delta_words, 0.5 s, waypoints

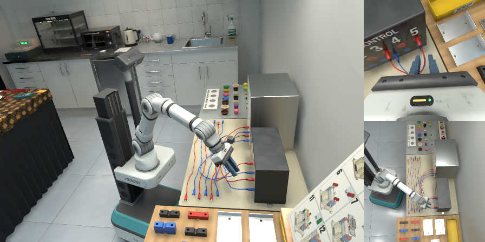R 147 765 876, 51 82 -27, -48 1 -88, 21. Base. Camera 909, -5 49 87, 99 11 0

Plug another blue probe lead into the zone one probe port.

R left 47 down 28 away 18 cw 35
